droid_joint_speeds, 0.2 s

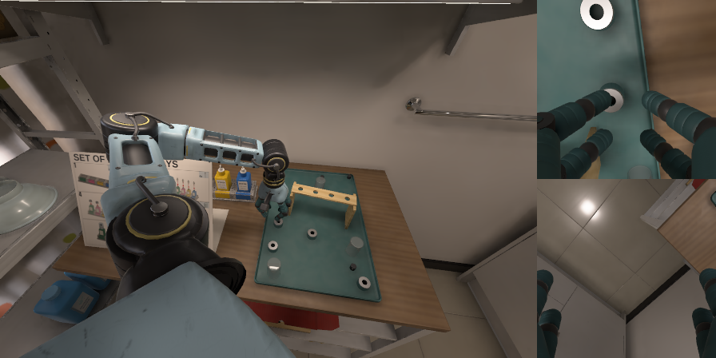R joints 124 31 -109 71 -63 98 128, 537 -188 354, 0 0 -100, 0 100 0, 112, tips 19 -66 131, 19 66 131, -19 66 131, -19 -66 131. L joints 77 94 -95 121 -99 74 155, 350 398 75, 0 0 -100, -59 81 0, 23, tips 18 20 131, 19 -20 131, -19 -20 131, -19 20 131. Torso joints 720. Base. Head 55 43. Camera 101 69 606, 42 60 -68, 82 -58 0

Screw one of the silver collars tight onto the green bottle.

[0.01, 0.01, 0.00, 0.02, 0.00, 0.00, 0.01, 0.00, 0.000, 0.000, 0.000, 0.000, 0.000, 0.000, 0.000, 0.000, 0.000, 0.000, 0.000, 0.000, -0.05, -0.22, -0.01, -0.13, -0.04, -0.05, 0.17, 0.79, 0.000, 0.000, 0.000, 0.000, 0.000, 0.000, 0.000, 0.000, 0.000, 0.000, 0.000, 0.000, 0.000, 0.000, 0.000, 0.00, 0.00, 0.00]
